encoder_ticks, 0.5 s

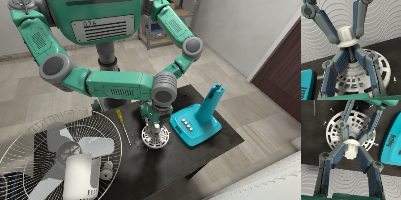R joints 77 -5 109 52 67 97 57, 599 24 144, -1 0 -100, 7 100 0, 22. L joints 73 14 60 95 -28 81 121, 599 25 105, 98 -20 0, -20 -98 0, 6. Torso joints 277. Base. Camera 839 -173 649, -56 36 -75, 48 88 6
2921,1993,3285,2642,2815,3152,2702,22,2878,2209,2735,3125,1728,2973,3426,6,277,0,0,2048

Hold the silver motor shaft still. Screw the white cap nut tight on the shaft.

2898,1984,3337,2640,2758,3173,3389,0,2878,2209,2733,3127,1727,2976,3425,0,276,0,0,2048
